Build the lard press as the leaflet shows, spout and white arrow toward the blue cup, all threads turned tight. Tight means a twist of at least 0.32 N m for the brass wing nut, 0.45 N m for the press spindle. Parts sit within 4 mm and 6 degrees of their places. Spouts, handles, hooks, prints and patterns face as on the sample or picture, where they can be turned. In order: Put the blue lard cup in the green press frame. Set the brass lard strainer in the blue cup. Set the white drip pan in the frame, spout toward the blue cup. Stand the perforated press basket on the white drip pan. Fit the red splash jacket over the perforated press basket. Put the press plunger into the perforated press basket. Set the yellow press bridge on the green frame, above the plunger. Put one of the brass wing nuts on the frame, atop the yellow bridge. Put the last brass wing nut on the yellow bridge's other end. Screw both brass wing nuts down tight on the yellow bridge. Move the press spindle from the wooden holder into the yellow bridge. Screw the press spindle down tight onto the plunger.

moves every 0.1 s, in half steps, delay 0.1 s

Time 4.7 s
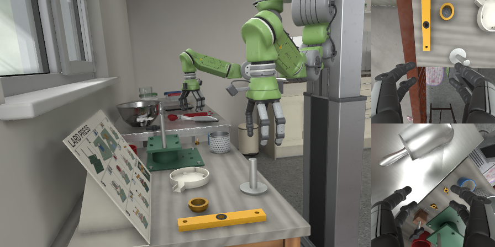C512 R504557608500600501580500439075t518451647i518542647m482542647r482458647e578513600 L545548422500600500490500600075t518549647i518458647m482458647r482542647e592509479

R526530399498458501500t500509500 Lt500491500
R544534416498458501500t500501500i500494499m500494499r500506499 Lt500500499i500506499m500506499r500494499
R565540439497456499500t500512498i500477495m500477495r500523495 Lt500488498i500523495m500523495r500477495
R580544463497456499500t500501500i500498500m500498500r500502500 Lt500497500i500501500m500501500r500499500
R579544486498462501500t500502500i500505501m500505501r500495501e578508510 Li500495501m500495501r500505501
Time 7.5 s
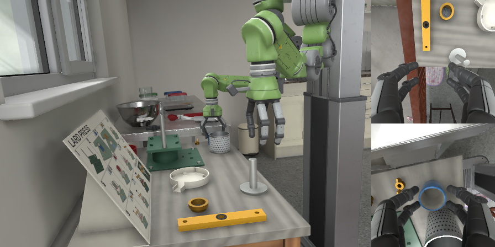C512 R528588585500600500600500492053t518465647i518535647m482535647r482465647e604525598 L546548422500600500490500600060t518538647i518462647m482462647r482538647e592509479

Rt500505500i500495500m500495500r500505500
Rt500505500i500495500m500495500r500505500
Rt500505500i500495500m500495500r500505500
Rt500502500i500495500m500499500r500505500
Rt500503499i500495499m500495499r500505499
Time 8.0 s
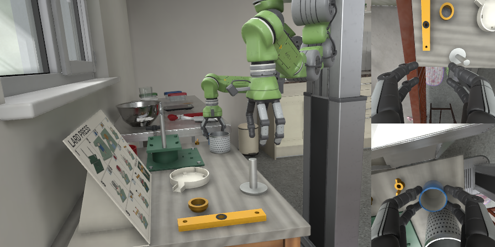C512 R528588585500600500600500492042t518471647i518529647m482530647r482470647e604525598 L546548422500600500490500600060t518538647i518462647m482462647r482538647e592509479

Rt500509497i500486496m500485496r500514496
Rt500515496i500478493m500476493r500522493
Rt500516495i500476492m500475492r500524492
hold
R503496501i500478493r500524492
R501480502500504500500t499512497i500482495m500480494r500521494
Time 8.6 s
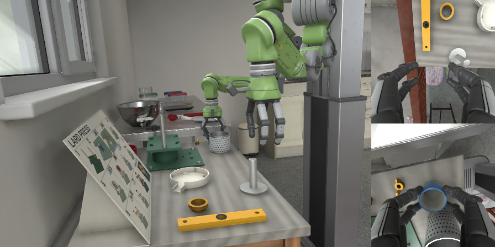C512 R528588585500600500600500492036t519474646i518526646m482528646r482472646e604525598 L546548422500600500490500600060t518538647i518462647m482462647r482538647e592509479

R497460499500510500500t499509498i500486496m500484495r500517495
R486442493498522501500
R474436485500534500500t500510497i500485496m500482495r500519495
R453444472500548500500t500512496i500482494m500480494r500521493
R439460459500560500500t500514496i500480494m500478493r500523493
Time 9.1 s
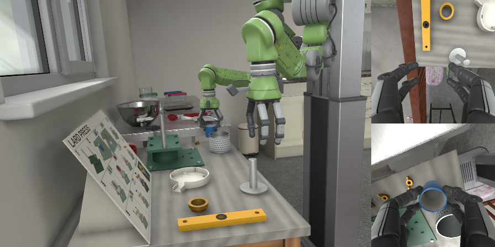C512 R524576583500600500596500473037t519473646i518526646m482528646r482471647e600523597 L546548422500600500490500600060t518538647i518462647m482462647r482538647e592509479

R438474446500568500500t499515496i500479493m500477493r500525492
R445484437500570500500
R454490428498572501500 L503498501
R462496423498572501500
R464506411498570501500
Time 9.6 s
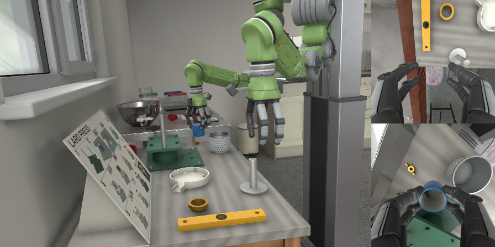C512 R508571567500600500562500421036t519474646i518526646m482528646r482472646e582523591 L545548422500600500490500600060t518538647i518462647m482462647r482538647e592509479

R465516404498568501500
R469524407499558503500
R473528422499548503500
R481528445498530501500
R490526467498516501500
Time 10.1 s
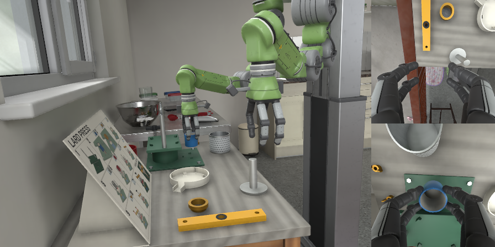C512 R499576544500600501514501401036t519474646i518526646m482528646r482472646e568525580 L546548422500600500490500600060t518538647i518462647m482462647r482538647e592509479

R496520486
R501512497
Rt499511496i500482494m500480494r500521493
R502502504498500501500t499509497i501486496m501484496r501517495
Rm501483495
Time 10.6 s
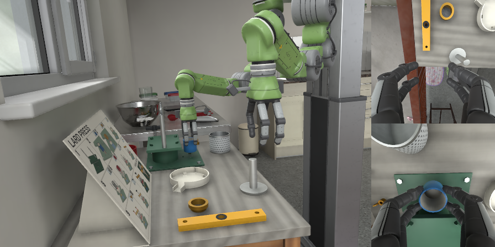C512 R498580540500600500510500400037t519474646i518526646m482528646r482472646e565526578 L546548422500600500490500600060t518538647i518462647m482462647r482538647e592508479

hold
R503500501
R503508501
R503516503
R503518503
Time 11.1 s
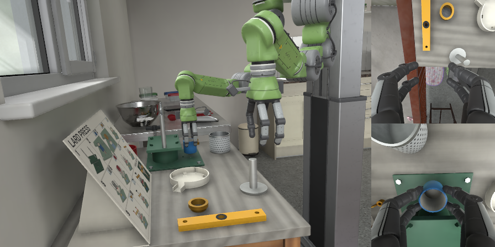C512 R499582540500600500509500400037t519473646i518526646m482528646r482472646e566526578 L546548422500600500490500600060t518538647i518462647m482462647r482538647e592508479

R501518502t500510497i501485495m501482495r501519494
R501514502t500512497i501482495m501480494r501521494
R501510502t500514496i501480494m501477493r501523493
Ri501479493m501476492r501525492
Ri501479493m501476492
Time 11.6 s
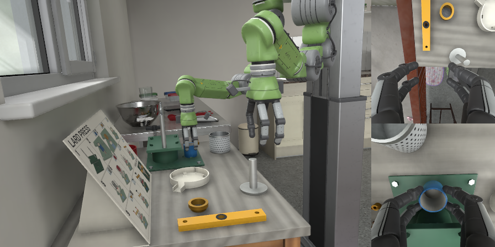C512 R499586540500600500509500400036t519474646i518526646m482528646r482472646e566528578 L546548422500600500490500600060t518538647i518462647m482462647r482538647e592508479

Ri501479493m501476492
hold
Rt499511497i501484495m501482495r501519494
Rt500504499i500494499m500494499r500507499
Rt500499500i500501500m500501500r500499500
Rt500499500i500501500m500501500r500499500
Rt500498500i500501500m500501500r500498500
Rt500498500i500502500m500502500r500498500
Rt500494500i500506500m500505500r500495500
Rt499492500i500508500m500507500r500493500
Rt499494500i500506500m500504500r500496500
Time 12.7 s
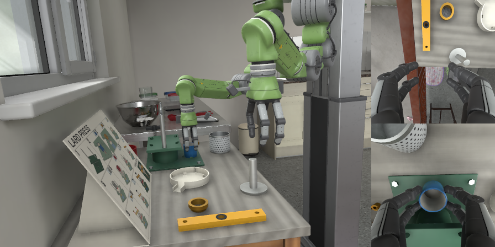C512 R498586540500600500509500400044t519470646i518530647m482532647r482468647e566528578 L546548422500600500490500600060t518538647i518462647m482462647r482538647e592508479

Ri500503500m500502500
R503496501 L499500503500502500500
R503482501e499488498 L489506505500510500500
R503464503t500497500i500503500m500503500r500497500 L477514508500522500500e487518495
R512456512t500491500i500509500m500509500r500492500 L466522508498538501500
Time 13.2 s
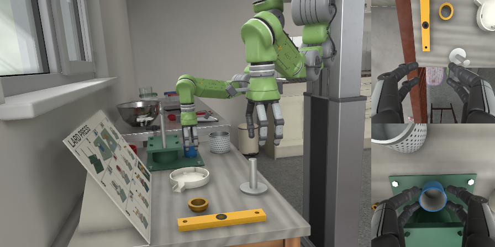C512 R499585540500600500510500400056t518464646i518536647m482536647r482464647e566527578 L545549422500600500493500600060t518538647i518462647m482462647r482538647e592509479

R524456525t500486500i500514500m500514500r500486500 L458532509500552500500
R541454544t500483500i500517500m500517500r500483500 L451534512500562500500
R559458562t500486500i500515500m500515500r500485500 L447536514501566502500
R571462574e570492546 L445536515499568503500e485510496
R576464581e542492526 L443538514499570503500e471506493
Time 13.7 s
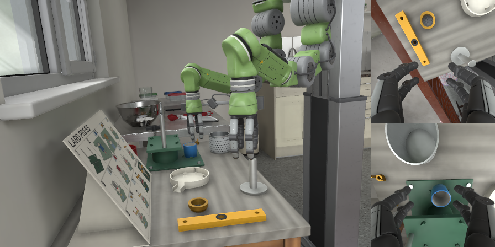C512 R506573548499600499509500400092t518446646i518553647m482553647r482446647e574527584 L533557425501600501540499592060t518538647i518462647m482462647r482538647e586513477

R579466583 L440540513499570503500
R578472580 L440544513501570502500
R570472572 L438540512499570503500
R559476562 L438544513499570503500
R543482545 L440546513499570503500
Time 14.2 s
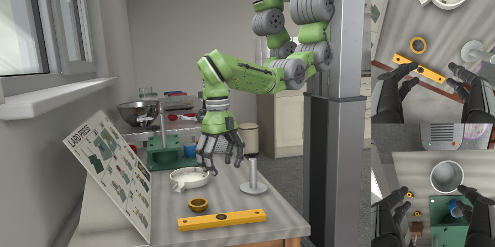C512 R526564568499600499509499400099t518442646i518558647m482558647r482442647e595526595 L517568428501600501587499550060t518538647i518462647m482462647r482538647e577514474

R529488531 L444546511499568503500
R518492521 L452544510499558503500
R512496512 L465540509499546503500
L481532506499526503500
L491524504499510503500
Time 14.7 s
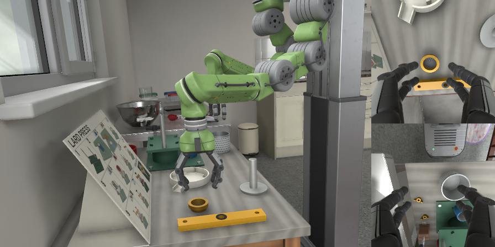C512 R533561576500600500509500400100t518442646i518558647m482558647r482442647e603523598 L502582431500600500600500494060t518538647i518462647m482462647r482538647e567515472

L496516502
L501508502500500500500
L503504501
hold
hold
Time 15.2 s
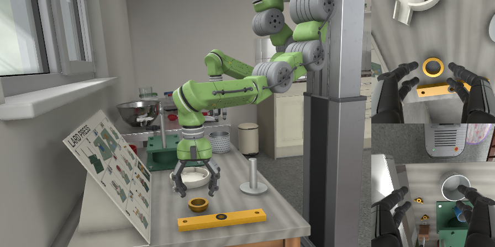C512 R533561576500600500509500400100t518442646i518558647m482558647r482442647e603523598 L501585431500600500600500492060t518538647i518462647m482462647r482538647e566515472

hold
L502514499
L502530499
L502538499
L502534499t500497500i500503500m500503500r500497500
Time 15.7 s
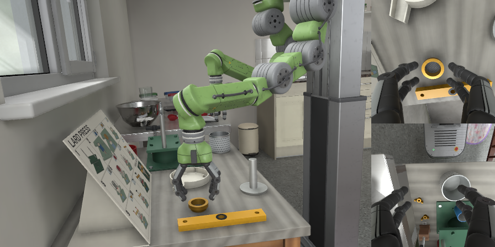C512 R533561576500600500509500400100t518442646i518558647m482558647r482442647e603523598 L501588430500600500600500492060t518538647i518462647m482462647r482538647e566516471

L503526501t500495500i500505500m500505500r500495500
Re505482502 L501514502t500495500i500505500m500505500r500495500e500506500
Lt500495500i500505500m500505500r500495500
Lt500495500i500505500m500505500r500495500
Lt500495500i500505500m500505500r500495500
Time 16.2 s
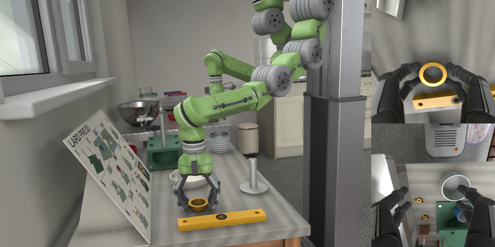C512 R533561576500600500509500400100t518442646i518558647m482558647r482442647e603521598 L501595430500600500600500492050t518533647i518467647m482467647r482533647e565518471

Lt500494500i500505500m500505500r500495500
Lt500494500i500505500m500505500r500495500
Lt500499500i500501500m500501500r500499500
Lt500493498i500510498m500510498r500491498
Lt500487495i500519494m500520494r500482494
Lt500482494i500525491m500526491r500476492
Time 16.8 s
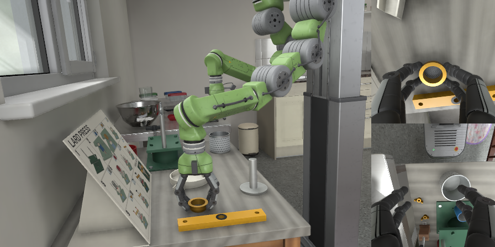C512 R533561576500600500509500400100t518442646i518558647m482558647r482442647e603521598 L501595430500600500600500492040t519527647i518471647m482471647r482528647e565518471

hold
L501496502m500524492
L501484508498506501500
L502468519498514501500
L502462545500522500500
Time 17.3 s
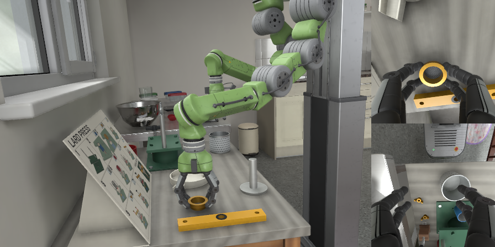C512 R533561576500600500509500400100t518442646i518558647m482558647r482442647e603521598 L501593431500600499599500489037t519526646i518473646m482473646r482527646e566518472

L500462572500526500500
L501464598500530500500
L500464611500534500500
L502468617502534499500
L503468618502534499500
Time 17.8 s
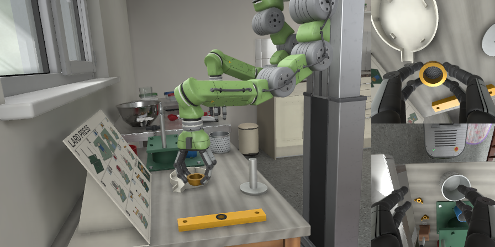C512 R533561576500600500509500400100t518442646i518558647m482558647r482442647e603521598 L501583453499600499593500463037t519526646i518473646m482473646r482527646e572520482

L503470618502536499500
L505470618502540499500
L507470617502544499500
L509470618502548499500
L508474619502552499500
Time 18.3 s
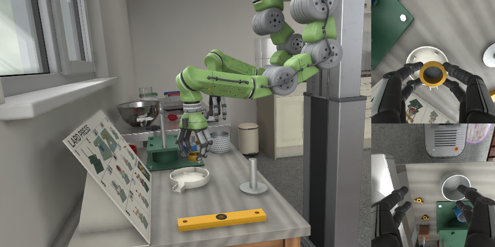C512 R533561576500600500509500400100t518442646i518558647m482558647r482442647e603521598 L502576484499600500574500433037t519526646i518473646m482473646r482527646e579520494

L506478619500554500500
L499484620500552500500
L496492622501548497500
L490498618502544499500
L486504615502542499500
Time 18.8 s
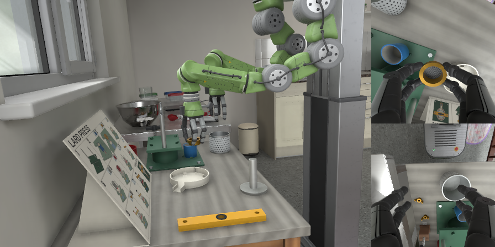C512 R533561576500600500509500400100t518442646i518558647m482558647r482442647e603521598 L502572516500600499536499407037t519526646i518473646m482473646r482527646e579518503

L484510605502536499500
L484514590503528501500
L488516564503520501500
L493516540
L497512519503502501500
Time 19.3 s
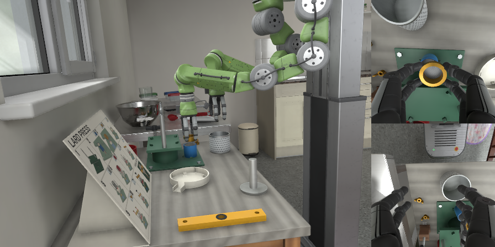C512 R533561576500600500509500400100t518442646i518558647m482558647r482442647e603521598 L499575539501600499510499401037t519526646i518473646m482473646r482527646e571517512

L501510506
hold
hold
hold
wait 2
L501500497
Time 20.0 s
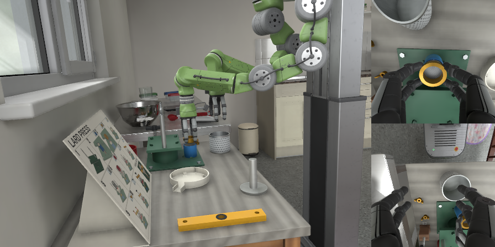C512 R533561576500600500509500400100t518442646i518558647m482558647r482442647e603521598 L498577541500600500510500400037t519526646i518473646m482473646r482527646e571518513

hold
L501498497
Li501523493m501523493r501477493
hold
L502500499i501523493m501523493r501477493
L502508499i501523493m501523493r501477493
L503516501i501523493m501523493r501477493
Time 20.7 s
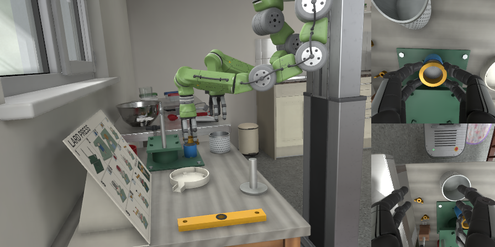C512 R533561576500600500509500400100t518442646i518558647m482558647r482442647e603521598 L498577540500600500510500400037t519526646i518473646m482473646r482527646e570518513

L503518501i501523492m501523492r501477492
L502518499i501523492m501523492r501477492
L502514499t499487496i501519494m501519494r501481494
L504510498t499489497i501516496m501516496r501484496
Li501516496m501516496r501484496
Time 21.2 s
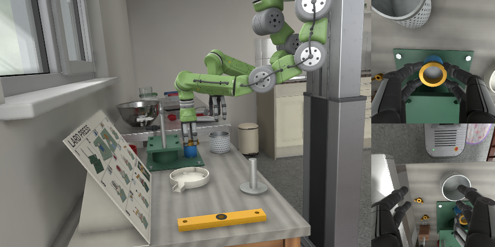C512 R533561576500600500509500400100t518442646i518558647m482558647r482442647e603521598 L498582540500600500510500401037t519526646i518473646m482473646r482527646e570519513

Li501516496m501516496r501484496
Li501516495m501516495r501484495
Li501516495m501517495r501484495
Lt499492498i501512497m501513497r501488497
Lt500497499i500504499m500504499r500496499
Lt500501500i500499500m500499500r500501500
Lt500501500i500499500m500499500r500501500
Lt500502500i500498500m500499500r500502500
Lt500502500i500498500m500498500r500502500
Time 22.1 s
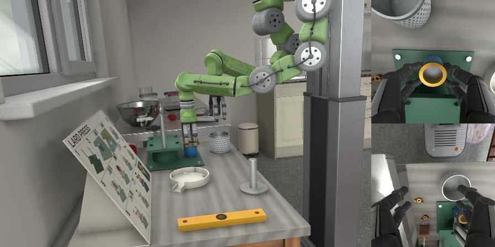C512 R533561576500600500509500400100t518442646i518558647m482558647r482442647e603521598 L498582540500600500510500400042t519528647i518471646m482470647r482529646e571520513

Lt500506500i500494500m500495500r500506500
Lt500507500i500493500m500492500r500507500
Li500495500m500495500
Li500498500r500503500
hold
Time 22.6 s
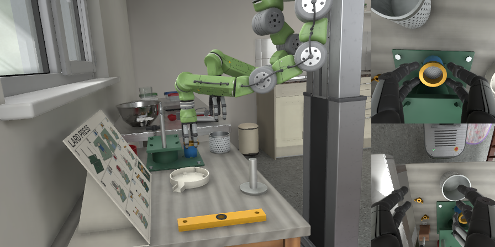C512 R533561576500600500509500400100t518442646i518558647m482558647r482442647e603521598 L498582540500600500510500400056t519536647i518464646m482464647r482536646e571520513

L502488499
L502476499500502500500t500503500i500497500m500497500r500503500
L500466496498508501500t500508500i500491500m500492500r500509500
L502464488500518500500t500513500i500486500m500486500r500514500
L500466470500528500500t500517500i500483500m500483500r500517500
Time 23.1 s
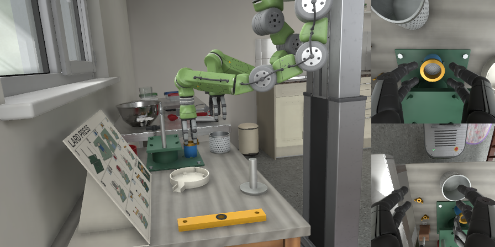C512 R533561576500600500509500400100t518442646i518558647m482558647r482442647e603521598 L498577540500600500506500400066t519541647i518459647m482459647r482541646e571518513

L498470451500536500500t500518500i500482500m500482500r500518500
L498474434500544500500t500517500i500482500m500482500r500518500
L499480422499548498500t500519500i500482500m500482500r500518500
L499488418499552498500t500514500i500486500m500486500r500514500
L499494422498552501500t500507500
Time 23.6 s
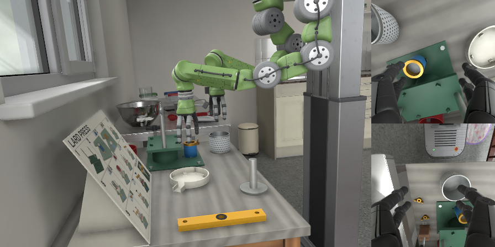C512 R533561576500600500509500400100t518442646i518558647m482558647r482442647e603521598 L497571524500600500469500405123t519570647i518431647m482431647r482569647e572515508

L499502426498552501500m500497500
L499510426498554501500
L500516424500554500500
L501518421500552500500
L500522419498550501500e500494476
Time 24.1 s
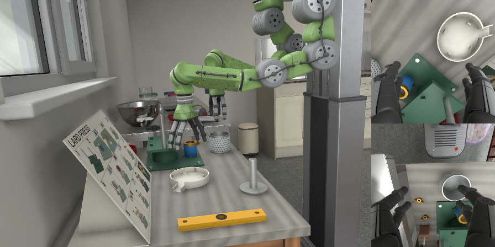C512 R533561576500600500509500400100t518442646i518558647m482558647r482442647e603521598 L497573504500600501428501431126t519574647i518426647m482426647r482574647e574514501

L499526418498546501500e496496476
L498526425498540501500e494500476
L500524435498532501500e493502479
L500522450498524501500e495502483
L501522462500518500500e494504487
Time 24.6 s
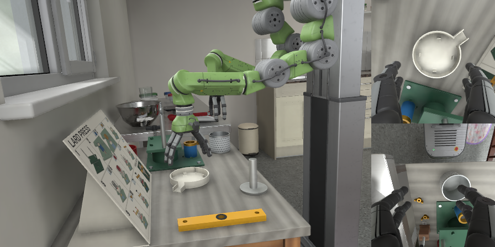C512 R533561576500600500509500400100t518442646i518558647m482558647r482442647e603520598 L496580484500600500408500461126t519574647i518426647m482426647r482574647e573513495

L501518478e496506491
L502516488e498504496
L501510497
L500506500
hold
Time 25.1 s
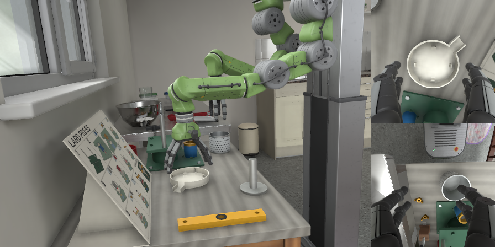C512 R533561576500600500509500400100t518442646i518558647m482558647r482442647e603521598 L496584480500600500406501466126t519574647i518426647m482426647r482574647e571514493

L503502501
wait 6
L501498502
hold
L503498501
hold
Lt500501500
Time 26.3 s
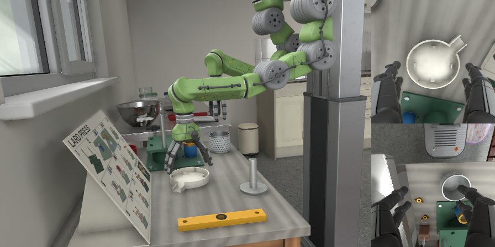C512 R533561576500600500509500400100t518442646i518558647m482558647r482442647e603521598 L496585480500600500406500466126t519574647i518426647m482426647r482574647e571514493

Lt500505498i500495498m500496498r500505498
Lt500514491i500486492m500486492r500514492
Lt500522485i500477486m500477486r500523486
Lt500523483i500477484m500476484r500523484
Lt500514488i500483488r500517488
Lm500492493
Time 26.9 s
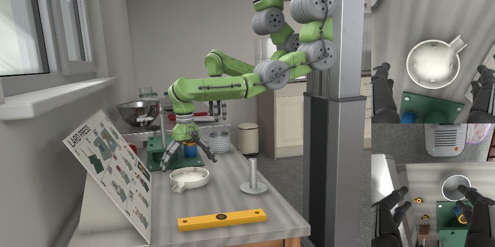C512 R533561576500600500509500400100t518442646i518558647m482558647r482442647e603521598 L496585480500600500406500466126t519595633i518406635m482406635r482594635e572514493

hold
hold
L503514501t500497502i500503502m500503502r500497502
L501532502t500492507i500510506m500509506r500490506
L501540502499502503500t500488510i500513508m500513509r500487508
